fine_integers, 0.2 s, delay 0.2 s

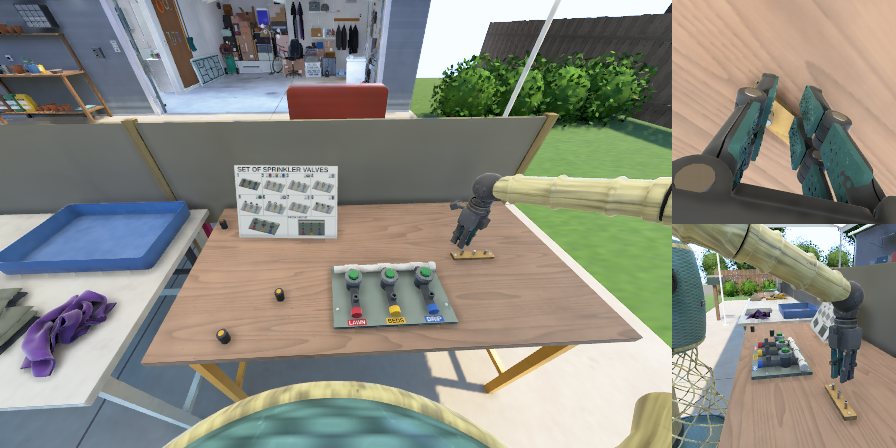R 732 -479 64, 0 0 -100, 48 -88 0, 23. Base. Head 0 41. Camera 135 -1 665, 76 -1 -65, -1 -100 0
73236,-47907,6433,30445,7741,1,2288,0,0,0,-74,7132

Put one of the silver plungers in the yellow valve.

72047,-47755,5181,30444,7743,0,2287,4,0,4,-74,7132
